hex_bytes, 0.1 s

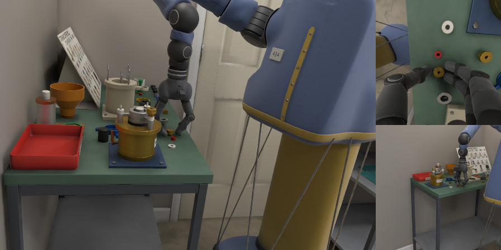R -10 379 1018, 0 100 0, -97 0 -24, 29, tips 0 -28 176, 15 24 177, -15 24 178. Camera 400, 4 33 94, 99 -13 0

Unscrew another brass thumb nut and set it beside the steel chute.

800800799800800800CEC80082A802800800800800800800
